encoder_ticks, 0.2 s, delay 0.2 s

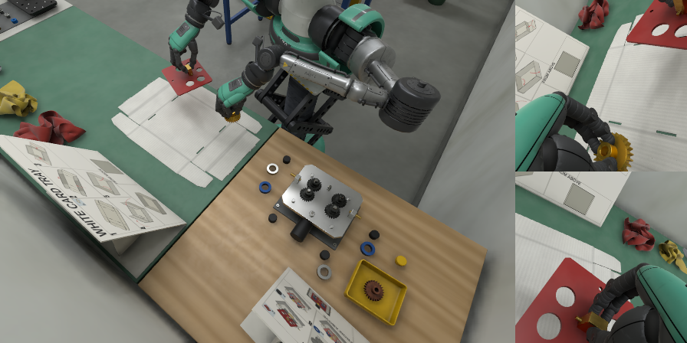R joints 108 55 -83 132 66 -91 80, 444 -124 168, 0 0 -100, 100 -8 0, 9, tips 15 36 124, 23 60 125, 6 60 125, -10 43 56, -22 42 51. L joints 125 64 -103 133 81 -62 43, 433 116 158, 0 0 -100, -87 50 0, 10, tips 16 -34 124, 25 -59 126, 6 -59 125, -10 -43 56, -22 -41 51. Torso joints 217. Base. Camera 719 588 766, -32 -37 -87, -79 61 3
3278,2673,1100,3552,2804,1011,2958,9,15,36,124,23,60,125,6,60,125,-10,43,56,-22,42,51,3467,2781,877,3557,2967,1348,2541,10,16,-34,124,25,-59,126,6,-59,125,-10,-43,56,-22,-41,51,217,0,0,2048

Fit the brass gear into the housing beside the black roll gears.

3280,2664,1101,3551,2805,1005,2964,0,17,55,117,22,49,120,5,51,120,-11,42,56,-21,42,51,3468,2791,877,3560,2969,1349,2534,0,18,-49,119,22,-49,122,6,-53,122,-11,-42,56,-21,-41,51,217,-1,43,2097
